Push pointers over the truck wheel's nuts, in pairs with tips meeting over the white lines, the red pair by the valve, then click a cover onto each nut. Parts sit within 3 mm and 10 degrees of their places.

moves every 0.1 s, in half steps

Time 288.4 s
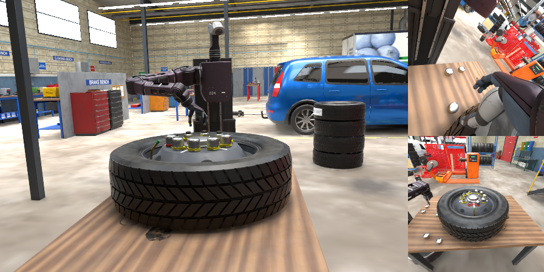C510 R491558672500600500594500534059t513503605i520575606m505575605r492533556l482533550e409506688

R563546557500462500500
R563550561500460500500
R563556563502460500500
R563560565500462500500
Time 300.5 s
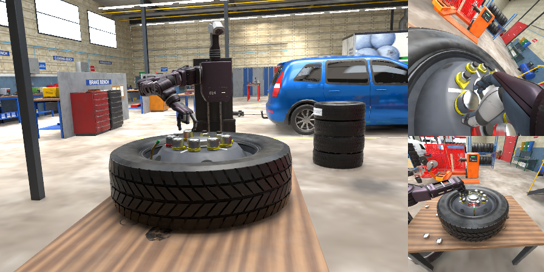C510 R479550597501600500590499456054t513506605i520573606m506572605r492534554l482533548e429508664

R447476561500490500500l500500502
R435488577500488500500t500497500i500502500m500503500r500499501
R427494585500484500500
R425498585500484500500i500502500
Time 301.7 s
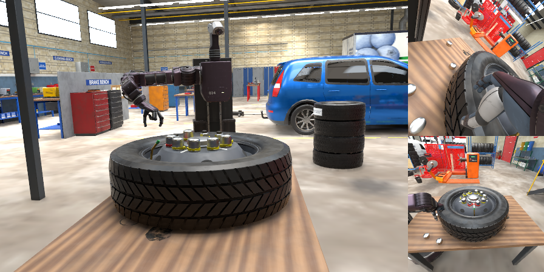C510 R435554644501600500600499494059t512503605i520575606m506575605r492534555l482533550e402499705

R447576557500482502500
R460590542500486502500
R472602528502490502500
R482606518
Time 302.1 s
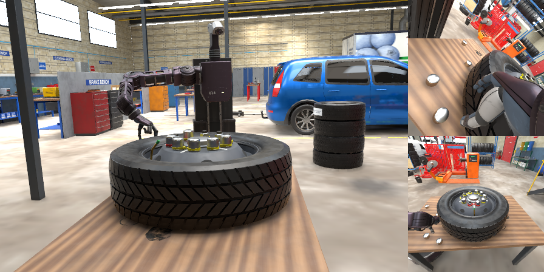C510 R427572652500600500600500503059t512503605i520575606m506575605r492534555l482533550e402499708

R488608514500496500500
R492606512
R494594508500498502500e514538470
R498574504
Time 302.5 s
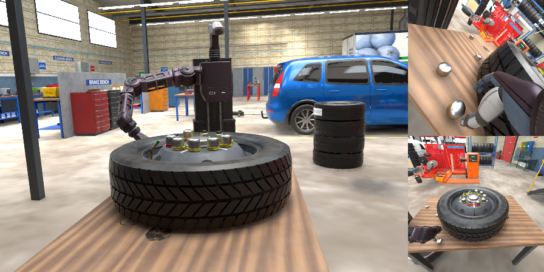C510 R425593654500600500600500505059t512503605i520575606m506575605r492534555l482533550e404508702

R500550502
R500536504
R500522500
R502512500
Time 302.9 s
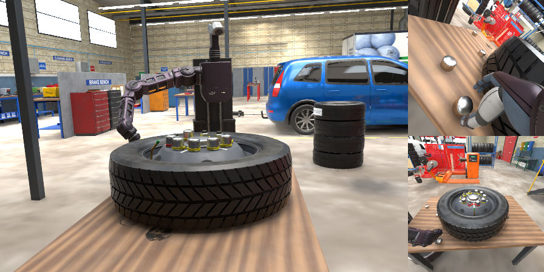C510 R425600654500600500600500505059t512503605i520575606m506575605r492534555l482533550e406512699

R502504500
R502500500
R502500500
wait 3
R504510498
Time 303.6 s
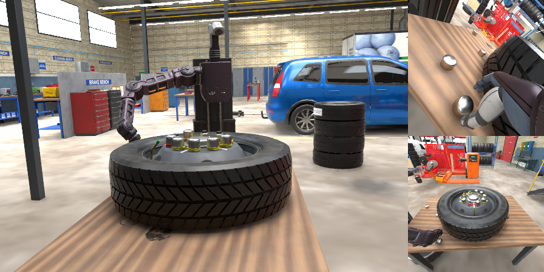C510 R425601654500600500600500505059t512503605i520575606m506575605r492534555l482533550e406513698

R504520496
R504530496
R504534498
R504530500
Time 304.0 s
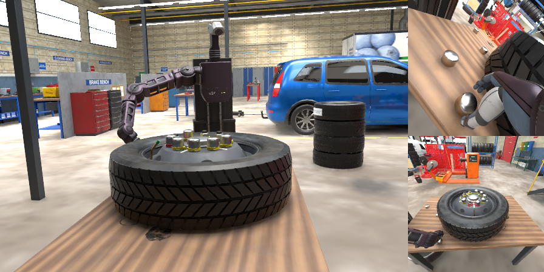C510 R425606653500600500600500504059t512503605i520575606m506575605r492534555l482533550e408517696

R502524500t500506500i500496500m500494500
R502516500t500512500i500490500m500488500
R502510500i500489500m500488500
Rt500511500i500489500m500488500
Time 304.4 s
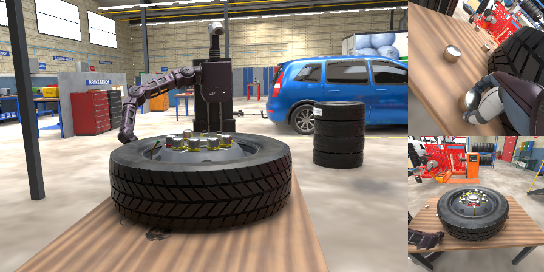C510 R425610653500600500600500505041t513512605i520566606m506565605r492534555l482533550e409520695

Rt500501500i500495500m500499500
Rt500504499i500499499m499499499r500500499
Rt501510498i500498499m499497498r500500498l500500498
Rt501513498i499497499m500495498r500500497
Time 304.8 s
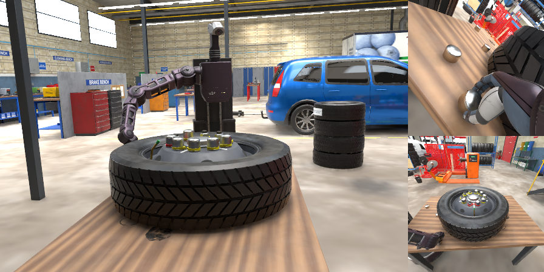C510 R425610653500600500600500505039t512513604i520565605m505564605r492534555l482533550e409520695

Rt501511499i499495500l501500498
Rt501512498i499492499m500493499r500500498l501501498
R502494500r500500498
R502484502r500500498l500500498
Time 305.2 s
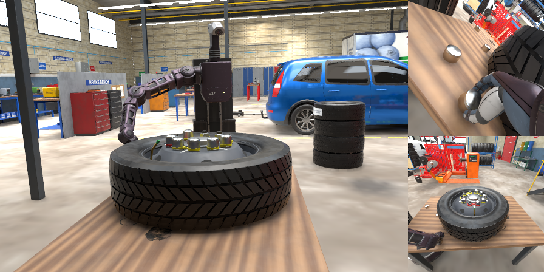C510 R425610653500600500600500505038t513513604i520565605m505563605r492534552l483534547e409520695

R500466502r500500498l500500498
R500448500
R504432498i499494499r500500498l500500498
R506418498500504498500
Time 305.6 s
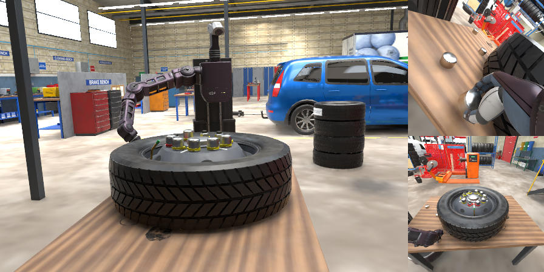C510 R425601653499600500600501505038t513513604i520565605m505563605r492533550l482534545e406513698

R506408498500506498500
R508406496500508500500r500501499l500501499
R510408496500510500500
R512408494500512500500
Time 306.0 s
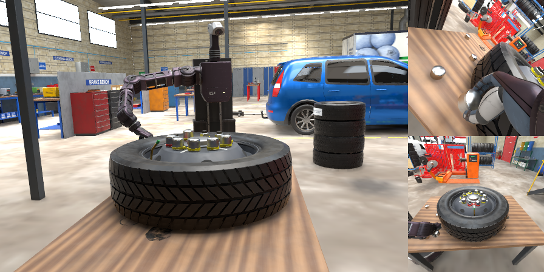C510 R427582652499600500600501499038t513513604i519565605m505563605r492534548l482534543e402504705

R514406492500514498500
R516410490500514498500t500512498r499501499l500501499
R522412486500514500500
R532416480502514500500
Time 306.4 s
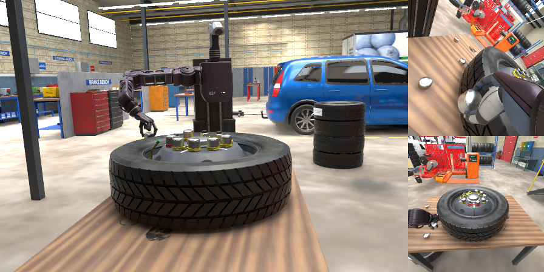C510 R429564650500600499599500489038t513513604i519565605m505563605r491535547l482535543e401497711

R544422472502514500500
R554434463500514498500
R562446457500512498500
R568456453500510500500
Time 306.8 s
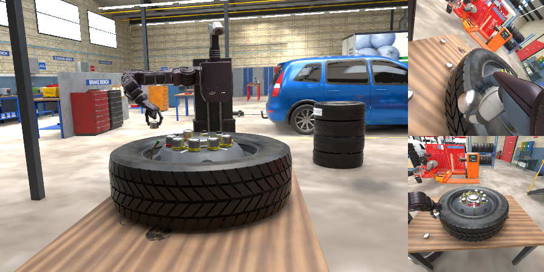C510 R439550643500600500598500480038t512513604i519565605m505563605r491535547l482536543e401497708

R571468449500508500500e511516446
R575478447500508500500e517516440
R577484447500508500500e521514436
R575488449500508500500
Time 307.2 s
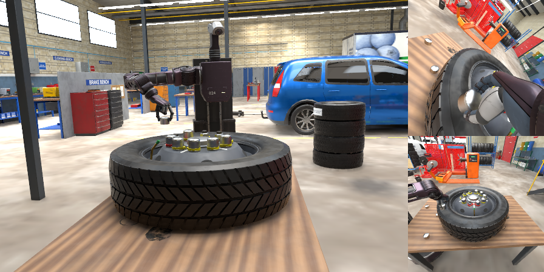C510 R454545633500600500597501474038t512513604i519565605m505563605r491535547l482536543e405500696

R575488447498508500500
R577490447498508500500
R577492447498508500500
R577492447498508498500
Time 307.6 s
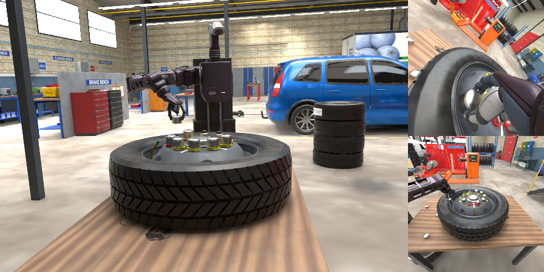C510 R469543622499600500595501469038t512513604i519565605m505563605r491535547l482536543e412503682

R577492447498506498500
R577494449500506500500
R577496449500508502500
R575496449498508500500
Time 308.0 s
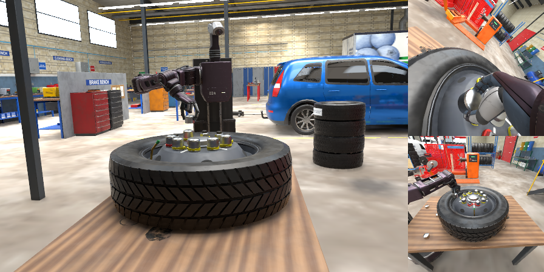C510 R485542611500600501593501464038t512513604i519565605m505563605r491535547l482536543e423505669

R575498447498508500500e559496447
R575498447498508500500
R577500449498508500500
R577502449498508500500
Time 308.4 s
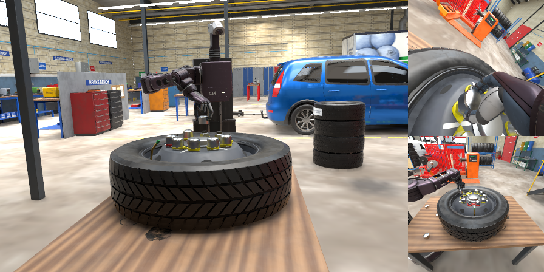C510 R500542600500600500591500459038t512513604i519565605m505563605r491535547l482536543e436505658

R572506453498508500500
R562508459498508500500
R544512472
R528514482
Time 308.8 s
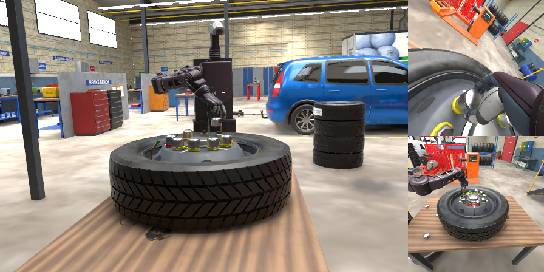C510 R512544591500600500589500455038t512513604i519565605m505563605r491535547l482536542e450505651

R516514492498502500500
R508510498
R502506502t499512498m501494498r500501500
hold
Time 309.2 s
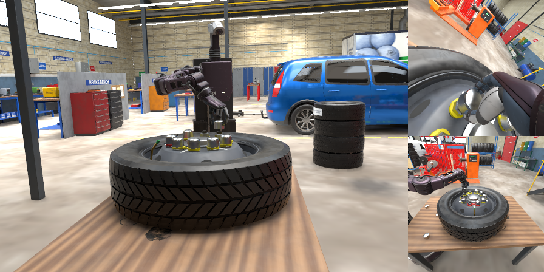C510 R514546590500600500589500454038t512513604i519565605m505563605r491535547l482536542e452506651

hold
R502500502
Rt501508499i500496500m500496499
hold
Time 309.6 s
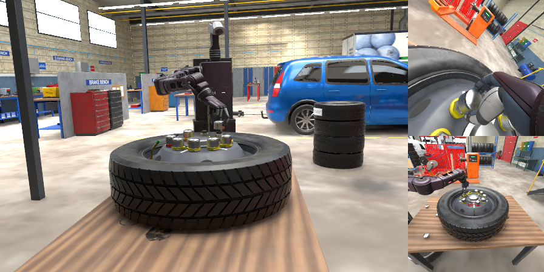C510 R514546590500600500589500454038t511513604i520565605m506563605r491536547l482536542e452507651

hold
R500508500t502515498i499492499m500493498r500500501l500499501
R500518500t502523496i498488498m499489497
R500524500t503524495m499488497
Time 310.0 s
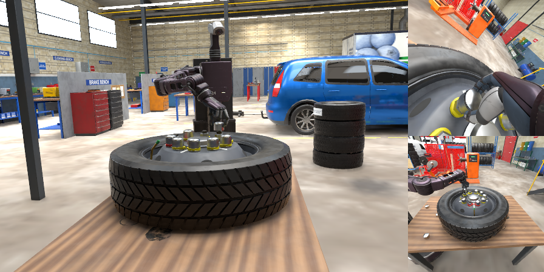C510 R514548589500600500589500454037t512514604i520564606m506563605r491536548l481535543e452507651

R502522500t503525494i498486497m499487496r500500499
R502520502
R502520504l500501499
R500520502
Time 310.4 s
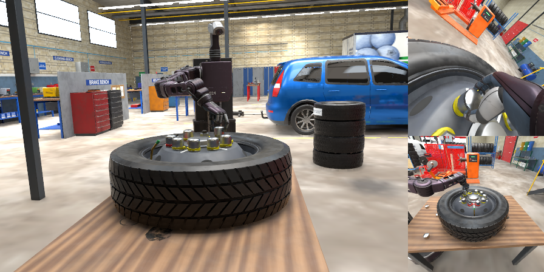C510 R514553589500600500589500454037t512514605i519564605m505562605r492536547l481535543e453510651

R500520502
R502520502
R502522502
R502526504t502527493i499486497
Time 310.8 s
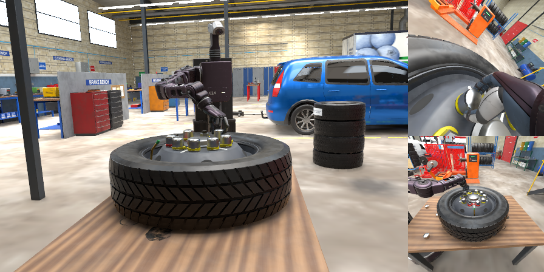C510 R514556589500600499589499454037t512514605i519564605m505562605r492536547l481536542e453512652

R502530502t502530491i499485497m500486496e502510502
R502530502t504533489i499483496m500484495e502506500
R500524502
R500514504
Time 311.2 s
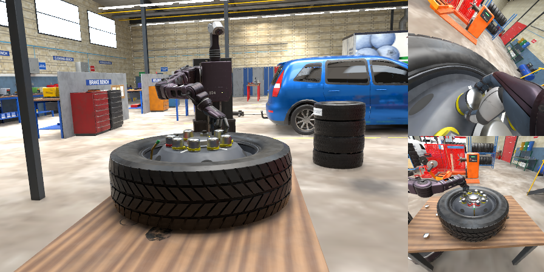C510 R514557589501600498589498454036t511514604i520563605m505561604r492536547l481536542e453511651

R500504504
R500496504
R502490504
R502490504
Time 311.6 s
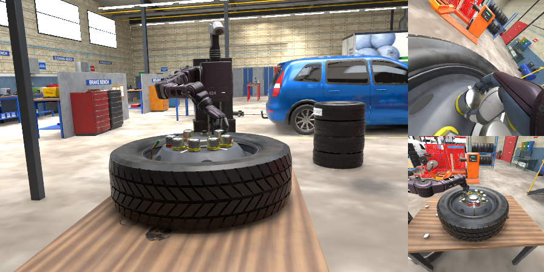C510 R514556589500600500589500454036t512514604i520563605m505561605r492536547l481536542e453511651

hold
hold
R502496504t502518497i499491499m500492498
R502500504t500499500i500499500m500499500
Rt500498500i500502500m500502500
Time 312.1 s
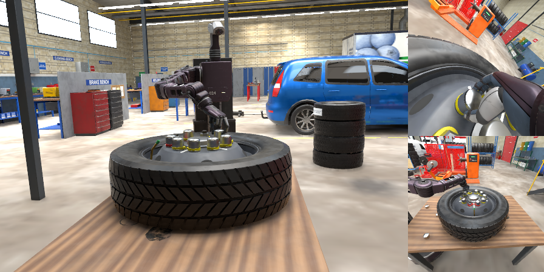C510 R514556589500600499589499454038t512513605i520564605m505562605r492536547l481536542e453511651

Rt500496500i500504500m500504500
Rt501491500i500510500m500510500r500500501l500500501
Rt501492500m500511500r500497503l501498503
Rt501496500i500504500m500506500r500498505l501498505
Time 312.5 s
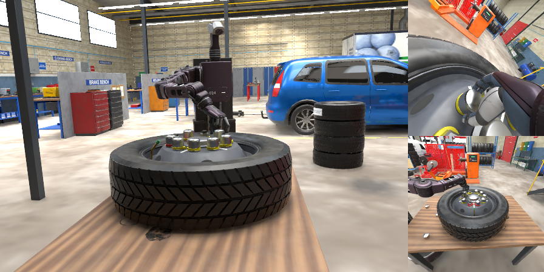C510 R514556589500600500589500454055t512505605i520573606m505571605r492535548l481535544e453511651

Rt500501500i500499500r500499503l500499503
Rt500502500r500500502l501498503
R502490502m501499500r500500502l501499502
R502478502l501499502
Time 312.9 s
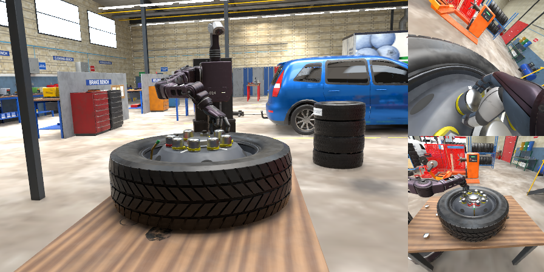C510 R514555589500600500589500454054t512506605i520572606m505573605r492534552l482532548e453511651

R504466514500496500500r500500502
R508458534500490500500r500500502l500500501
R515462562500484500500
R523476588500476500500
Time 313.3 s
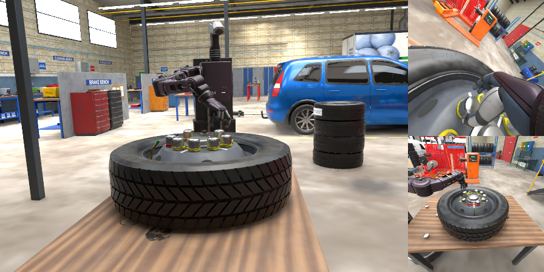C510 R515548595500600499592500460054t512506605i520572606m506572605r492533554l482532549e449508652

R527488604502470500500t500498500i500503500m500503500r500500501e462496516
R529496612502466500500l500500501
R529500612502466500500t500498500
R531504612502466500500
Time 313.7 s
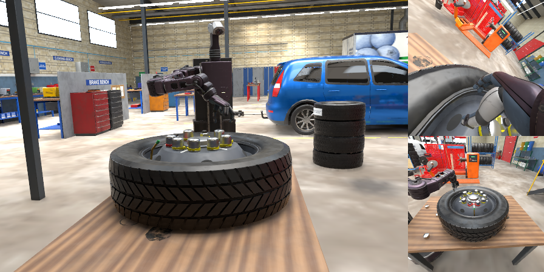C510 R521547617500600499598500481058t512504605i520575606m506575605r492533555l482532550e442508655

R531508610502466498500
R533512608502464498500
R535518608502462500500e504512500
R537522604502462500500e512512496
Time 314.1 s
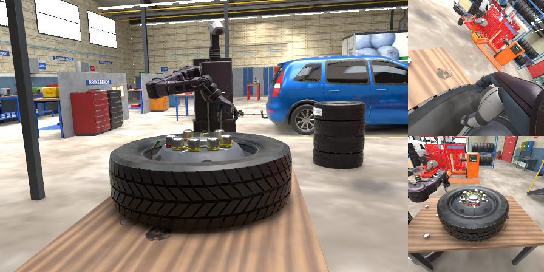C510 R527549638501600500600499505059t512504605i520575606m506575605r492533555l482532550e441511656

R537530600502466500500
R535540598502472500500
R533548598502480500500
R533552596500486500500
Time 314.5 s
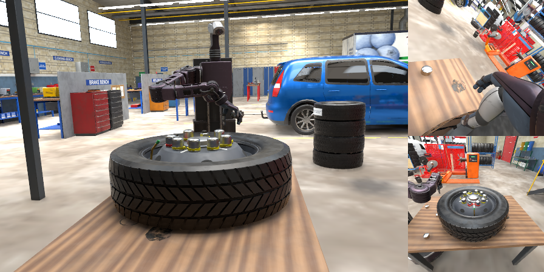C510 R533557658501600500597499525059t512504605i520575606m506575605r492533555l482532550e445516656

R533556594500490500500
R533558594
R533560592500496500500
R531562590
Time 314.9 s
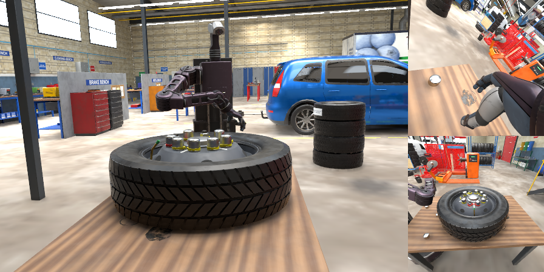C510 R540569676500600500596499530059t512504605i520575606m506575605r492533555l482532550e453527657

R531564588
R529566588
R529570584
R527576580
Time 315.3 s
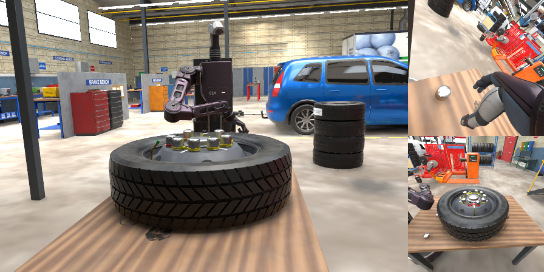C510 R545582694500600500595500530059t512504605i520575606m506575605r492533555l482532550e461542664

R523572568
R519566552
R512556534
R506542518
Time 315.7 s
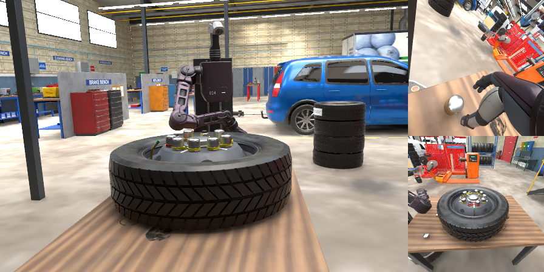C510 R549596705500600500595500530059t512504605i520575606m506575605r492533555l482532550e465552673

R502528508
R502518502
R502510500500500502500
R502504500
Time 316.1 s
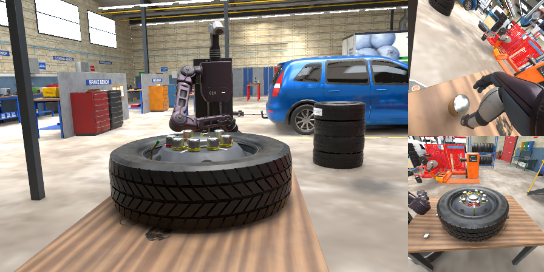C510 R549600706500600500595500530059t512504605i520575606m506575605r492533555l482532550e465554674

hold
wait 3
R500502500
hold
hold
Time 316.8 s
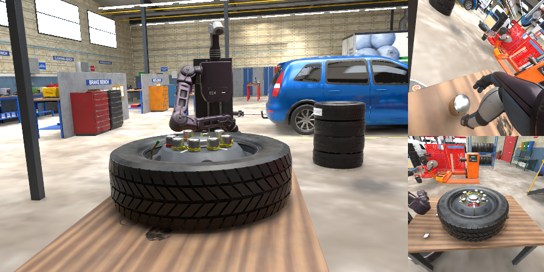C510 R549600706500600500595500530059t512504605i520575606m506575605r492533555l482532550e465554674

R502500500
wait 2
R500500502
R500502506
R498512506
R500522506
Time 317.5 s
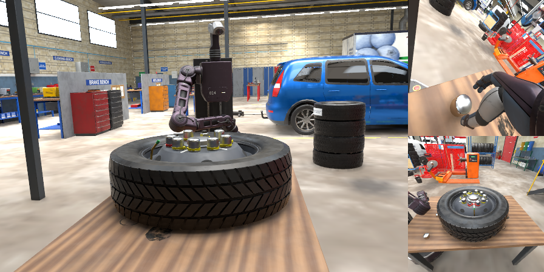C510 R549602706500600500595500530059t512504605i520575606m506575605r492533555l482532550e465555675

R500530504
R500534502
R500532502
R502526502t500506500i499495500m500494500
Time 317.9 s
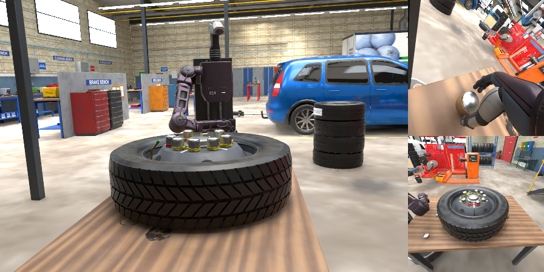C510 R548608707500600500595500530058t512504605i520575606m506575605r492533555l482532550e464556677

R502518500t500512500i499489500m500488500
R502512500i500489500m500488500
Rt500511500i500489500m500488500
Rt501500500i500499500m500499500
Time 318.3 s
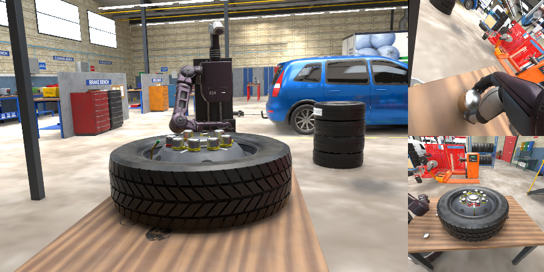C510 R549610707500600500595500530039t512513605i520564606m506563606r492533555l482532550e465557678

Rt501504499i500499499m500499499l500501499
Rt501509498i499497499m499498498r500500498l501500498
Rt501513498i499495499m499495498l501500498
Rt501511498i499494499r500500497l501500498
